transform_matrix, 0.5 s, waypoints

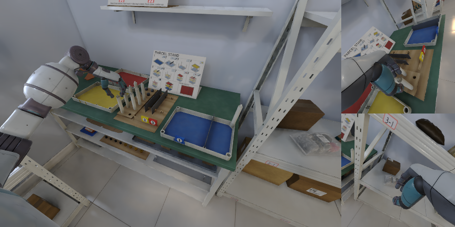R 589 -512 368, 1 1 -100, 100 0 1, 28, tips 21 34 153, 30 82 155, 6 82 155. L 688 578 159, 0 1 -100, -71 70 0, 31, tips 21 -32 153, 33 -84 154, 9 -84 154. Base. Head 23 42. Camera 207 32 595, 69 29 -67, 39 -92 0
right matrix: 0.003 1.000 0.015 0.589 1.000 -0.003 0.006 -0.512 0.006 0.015 -1.000 0.368; gripper: 0.028; thumb: 0.021 0.034 0.153; index: 0.030 0.082 0.155; middle: 0.006 0.082 0.155
left matrix: -0.704 -0.710 0.005 0.688 -0.710 0.705 0.005 0.578 -0.007 0.000 -1.000 0.159; gripper: 0.031; thumb: 0.021 -0.032 0.153; index: 0.033 -0.084 0.154; middle: 0.009 -0.084 0.154
base: 0.000 0.000 0.000
head: 0.396 0.734

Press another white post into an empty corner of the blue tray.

right matrix: 0.003 1.000 0.014 0.589 1.000 -0.003 0.005 -0.512 0.005 0.014 -1.000 0.367; index: 0.030 0.083 0.155; middle: 0.006 0.081 0.154
left matrix: -0.704 -0.710 0.005 0.688 -0.710 0.704 0.005 0.577 -0.007 0.000 -1.000 0.138; gripper: 0.018; thumb: 0.021 -0.039 0.153; index: 0.033 -0.076 0.154; middle: 0.009 -0.076 0.154
head: 0.398 0.734
